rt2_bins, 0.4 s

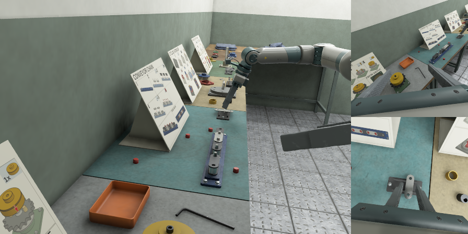R 541 -586 51, 34 0 -94, 0 -100 0, 43. L 384 432 305, 77 -46 -44, -56 -82 -12, 128. Base. Camera 512 939 488, 17 -93 -32, -98 -19 6

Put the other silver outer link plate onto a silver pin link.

0 128 128 115 128 128 128 169 128 128 128 128 128 128 0 128 128 128
